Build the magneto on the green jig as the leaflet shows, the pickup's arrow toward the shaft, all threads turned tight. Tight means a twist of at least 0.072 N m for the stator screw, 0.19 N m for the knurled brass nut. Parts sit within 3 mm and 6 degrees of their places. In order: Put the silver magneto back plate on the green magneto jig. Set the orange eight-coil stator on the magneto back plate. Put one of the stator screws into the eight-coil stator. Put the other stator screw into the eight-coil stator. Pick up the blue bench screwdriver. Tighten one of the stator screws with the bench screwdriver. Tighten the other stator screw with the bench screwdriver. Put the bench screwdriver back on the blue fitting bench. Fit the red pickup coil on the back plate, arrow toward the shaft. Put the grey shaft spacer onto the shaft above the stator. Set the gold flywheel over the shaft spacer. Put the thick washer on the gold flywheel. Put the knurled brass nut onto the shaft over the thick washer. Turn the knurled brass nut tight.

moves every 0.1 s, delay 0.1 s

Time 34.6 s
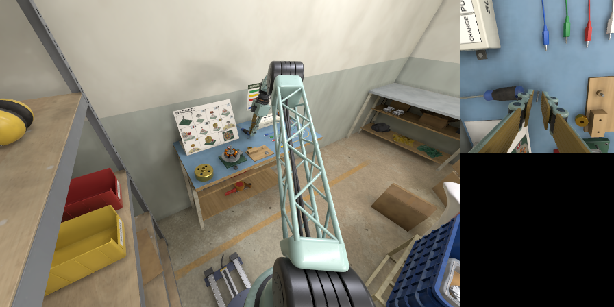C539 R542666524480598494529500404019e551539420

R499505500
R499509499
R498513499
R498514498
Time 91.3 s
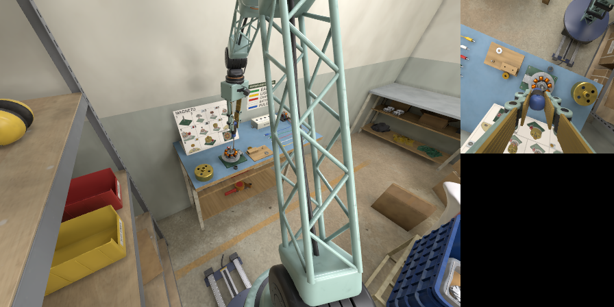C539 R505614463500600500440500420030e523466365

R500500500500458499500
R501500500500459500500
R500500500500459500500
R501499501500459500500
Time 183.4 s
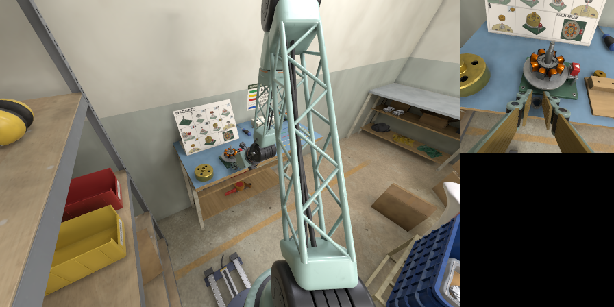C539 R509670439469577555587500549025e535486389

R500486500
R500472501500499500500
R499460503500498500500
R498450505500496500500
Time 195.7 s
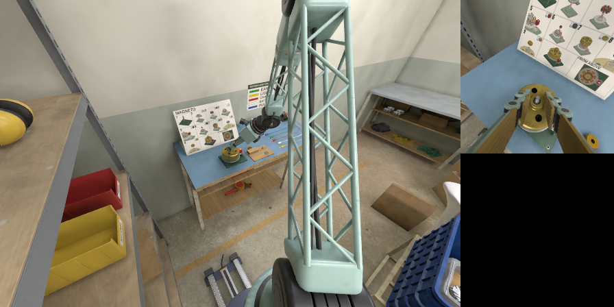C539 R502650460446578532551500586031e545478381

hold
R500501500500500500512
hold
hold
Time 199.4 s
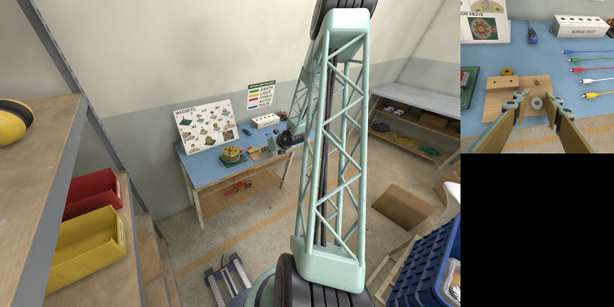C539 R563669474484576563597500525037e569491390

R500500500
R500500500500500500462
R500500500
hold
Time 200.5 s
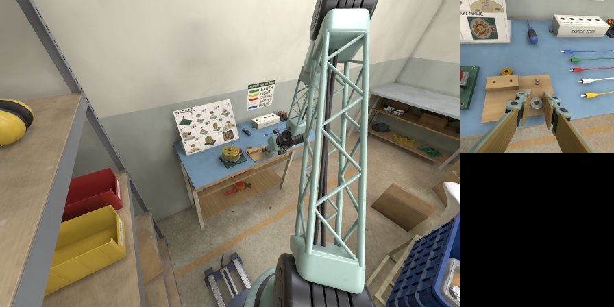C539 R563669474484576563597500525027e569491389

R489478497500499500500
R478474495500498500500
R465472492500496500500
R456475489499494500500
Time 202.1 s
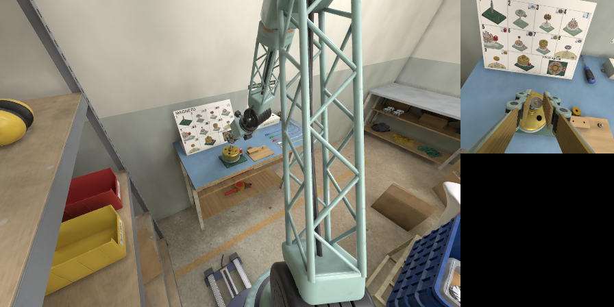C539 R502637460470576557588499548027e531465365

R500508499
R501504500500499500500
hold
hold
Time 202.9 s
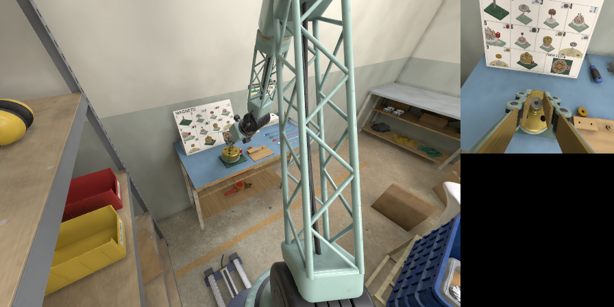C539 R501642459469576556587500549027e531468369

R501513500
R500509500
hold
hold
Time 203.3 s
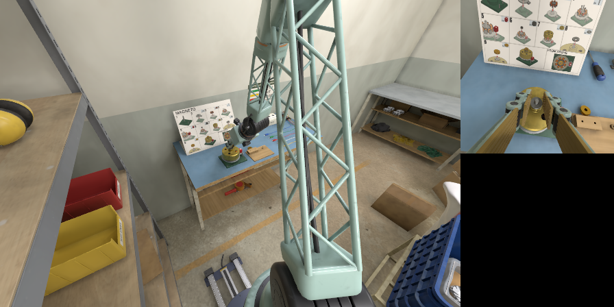C539 R501647460469576556587500549027e531471373

R500501500499500500512
hold
hold
hold
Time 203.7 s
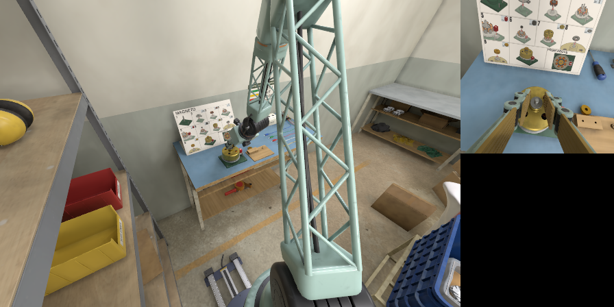C539 R501647460469577556587500549040e531471373

hold
hold
R500495500
R500489500
R502482501502497499500
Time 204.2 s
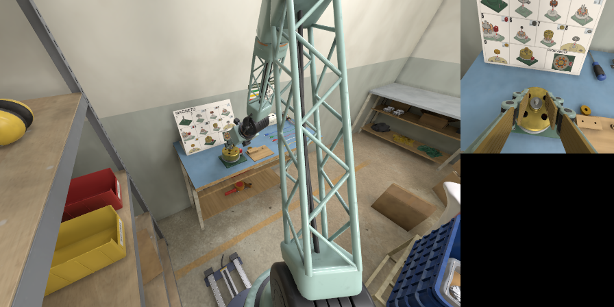C539 R501644460469577556587500549040e531470371

R504479504503492497510
R508479507506483495500
R511481511509476492500
R514488513511469491500
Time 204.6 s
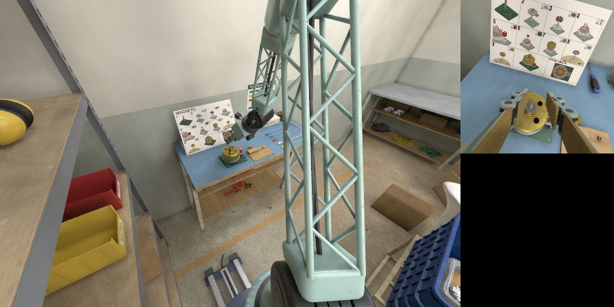C539 R504636462463575555574488566050e537466367

R514493515512465490500
R517498515513464489500
R516499514514463488500
R516500514513462488500
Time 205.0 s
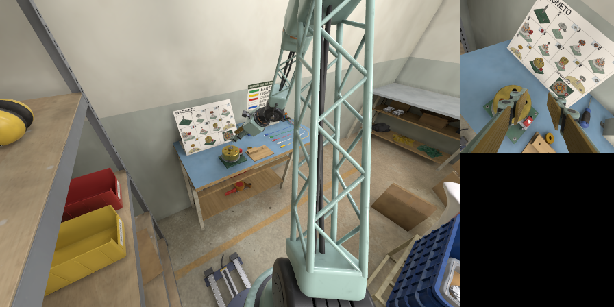C539 R510634468449573545529465589050e549470372

R516501514513462488500
R515501514513463487500
R514501513512463486500
R513500513511464485500
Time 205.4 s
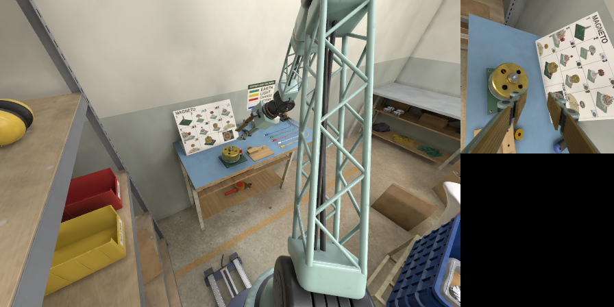C539 R518634475443578526464448578050e555476378

R514501513511464485500
R514500512510465484500
R513501512509466483500
R512503512508466482500
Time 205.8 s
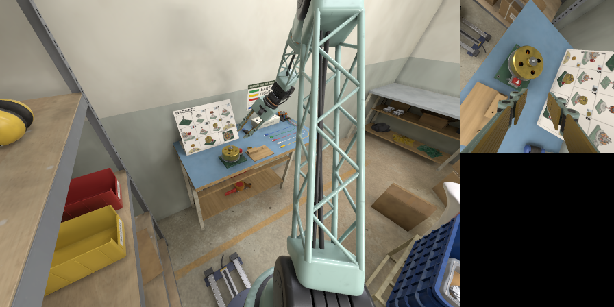C539 R523634479451586511425451545050e554482383

R512506512506466482500
R512515511504467482500
R511524511502468481500
R511537511499468481500
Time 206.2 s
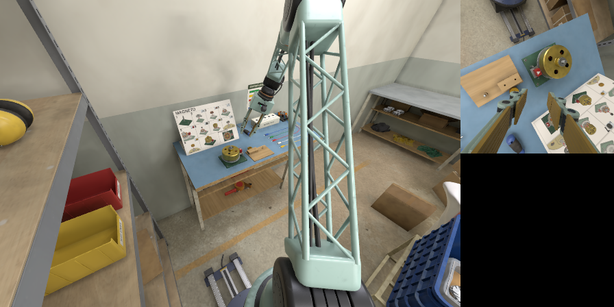C539 R529640484471596497404471499050e547489391

R510545511497469481500
R510547510496472482500
R507542508497475484500
R505531505498482487500
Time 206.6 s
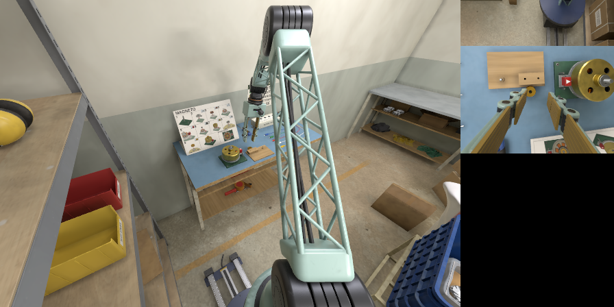C539 R533657488498599485409492460050e537506404

R503521503499488491500
R501510501500494494500
hold
R499502499501500499500
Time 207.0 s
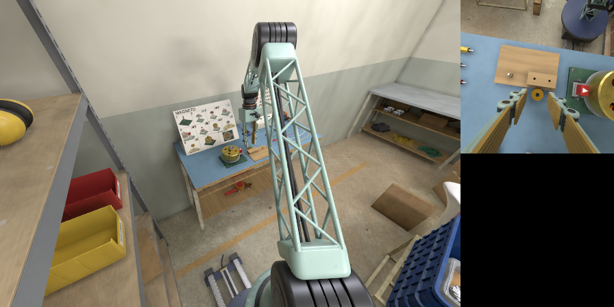C539 R534663489508598484414499450050e533511407

hold
hold
R500507499
R500514498
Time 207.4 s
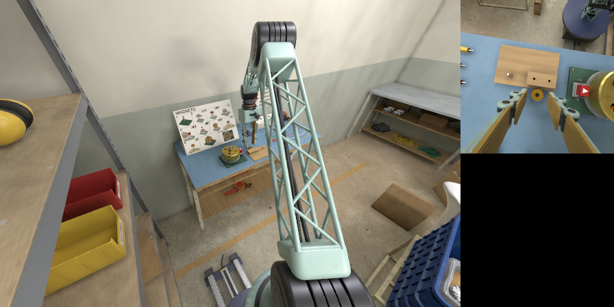C539 R534664489508598485413500450050e532511407

R501518498
R501514498
R500508499
hold
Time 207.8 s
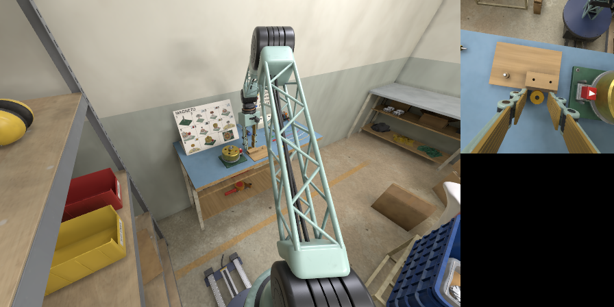C539 R535670488508598484413499450050e532514409

R500500500
R501499500500500500460
R500500500500500500460
R500500500500500500460
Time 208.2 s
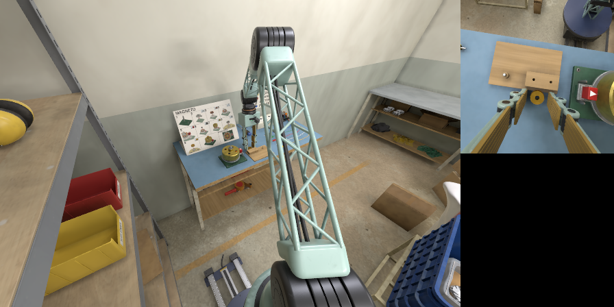C539 R535670489508598484413499450047e533514409

hold
R500500500500500500460
hold
hold
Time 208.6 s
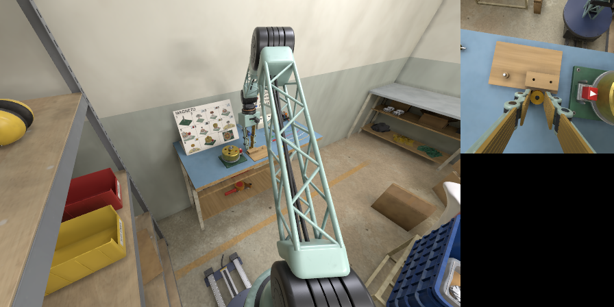C539 R535670489508598484413500450032e532514409

hold
R500494500
R499487499500499500500
R497476497500495500500
R494469495500489501500
R487469490500478502500
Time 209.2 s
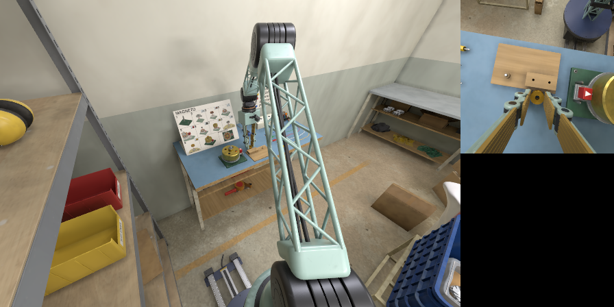C539 R533662487509599486418499443032e532508405

R481473485500468503500
R477477481499461503500
R476478480499458504500
R475479479499457505500
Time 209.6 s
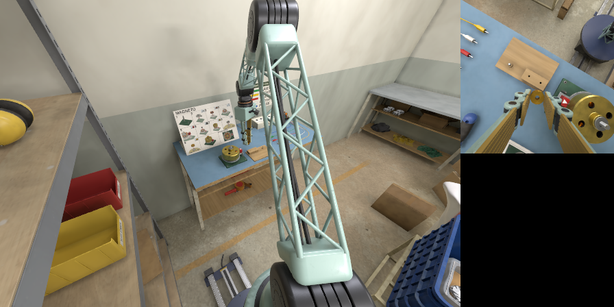C539 R525651480511599492459497409032e526494395

R476480479499458505500
R476480480499458505500
R475480480498457504500
R476480480498457504500
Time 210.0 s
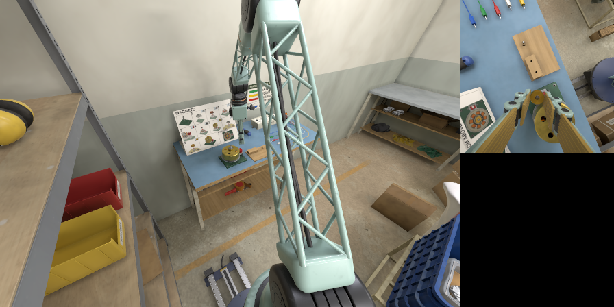C539 R514643471508600498520496402032e521483384

R476480481499459505500
R477482481499460505500
R477484481498460505500
R481494485498467504500
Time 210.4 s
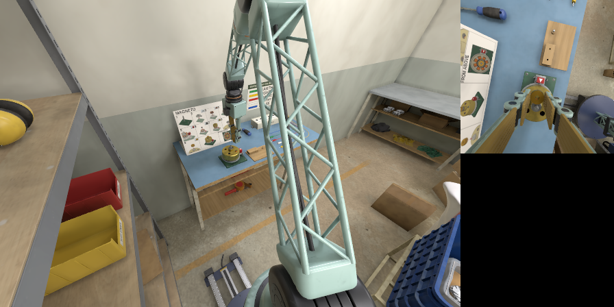C539 R506636464504600501567498426032e519474375

R487505489499477503500
R493512495499488502500
R498512498
R500508500
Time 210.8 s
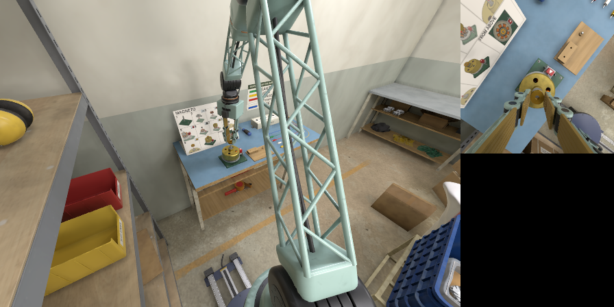C539 R501639460501600500586499448032e518475375

R501503500500500501500
hold
hold
R499502500
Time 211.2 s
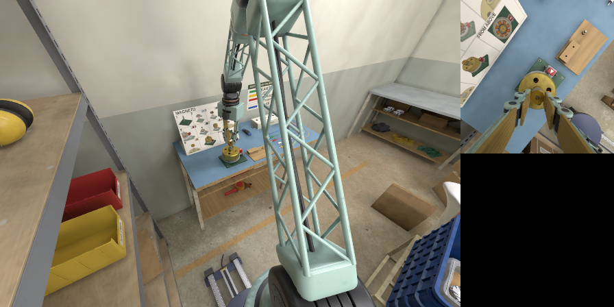C539 R501640460500600500586500449032e518475375

R500504500499500500500
R500507501
R500508500
R500508500
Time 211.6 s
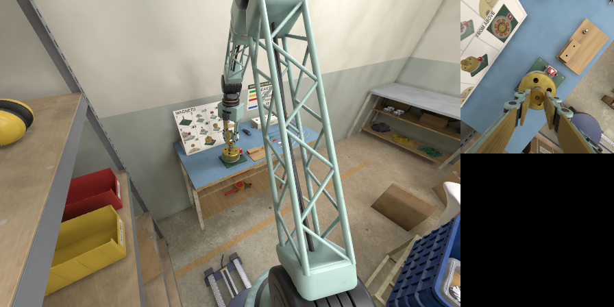C539 R501642460500600499586500449032e518477377

R500506500500500500500
hold
hold
R499501500500517500500
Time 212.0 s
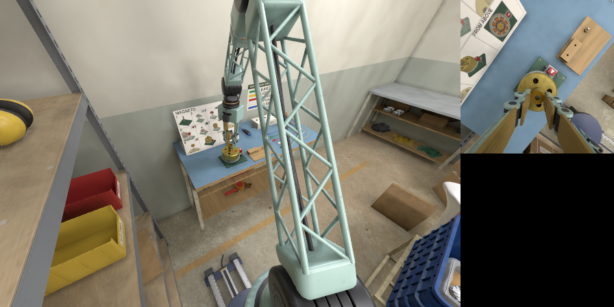C539 R501643460500600499586500448032e518477378

R499501500500534500500
R499501500500542500500
R499501500500542499500
R499501500499542499500
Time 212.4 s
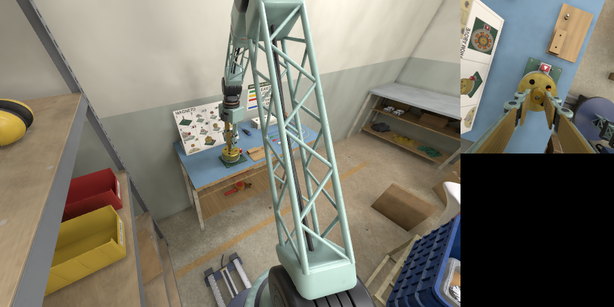C539 R501643460500600499547500412032e518477377

R499501500499543500500
R499501500500543501500
R499501500500543500500
R499501501499542499500
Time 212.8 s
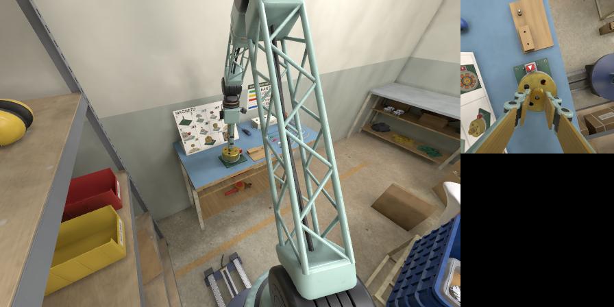C539 R501643460500600499487499401032e518477378

R499501501499542500500
R499501501500542500500
R499500501500543500500
R499500501500543500500
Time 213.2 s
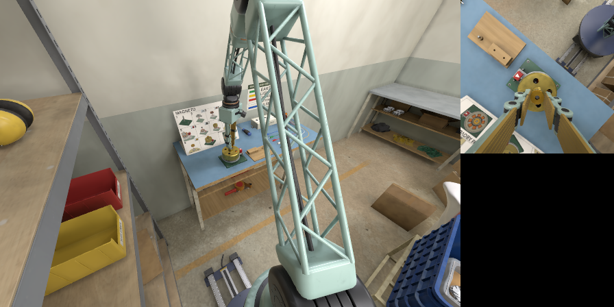C539 R501643461500600499432499426032e518477378

R499500501500542500500
R499501501501542500500
R499501501500543500500
R500500501500543500500
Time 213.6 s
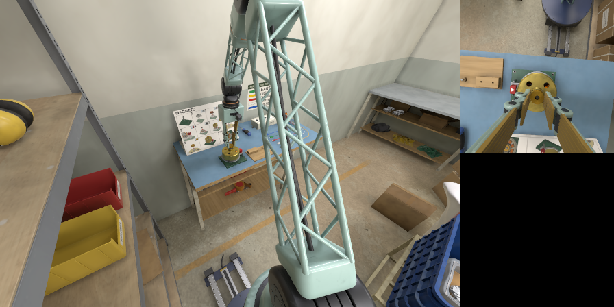C539 R501644461500600499402499479032e518477378

R500500501500542499500
R500500501501542499500
R500500501501542499500
R500500501500543500500
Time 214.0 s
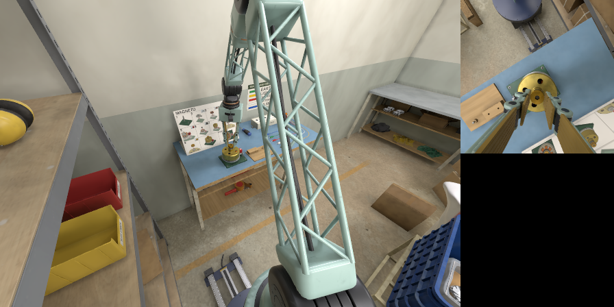C539 R501644461500600499408500539032e518477378

R500500501500543500500
R500500501500542499500
R500500501500542499500
R500500501500542499500
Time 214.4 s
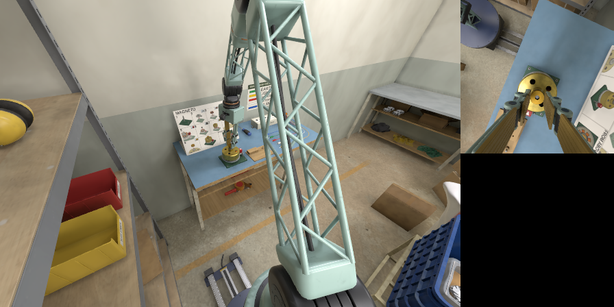C539 R501644461500600499441500581032e518477378

R500500501499543500500
R500500501499543500500
R500500501500542500500
R500500500500542499500
